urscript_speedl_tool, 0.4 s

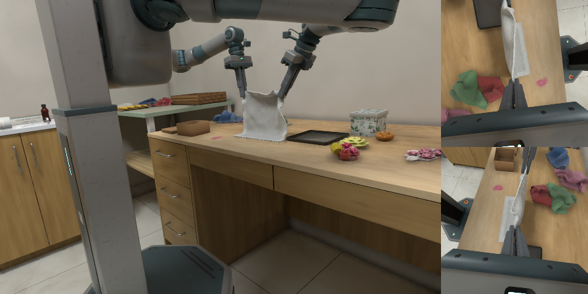R 232 59 1026, -36 85 40, 77 2 64, 5. L 100 52 1201, 9 98 -15, -78 -3 -62, 3. Base. Camera 962, -2 23 97, 100 9 0

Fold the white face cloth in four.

speedl(in_tool([-0.035, 0.089, 0.053, 0.12, 0.01, 0.03]), a=5) # right
rq_move(245) # right
speedl(in_tool([-0.012, -0.090, 0.061, -0.13, -0.01, -0.02]), a=5) # left
rq_move(248) # left
set_base([0.000, 0.000, 0.000])
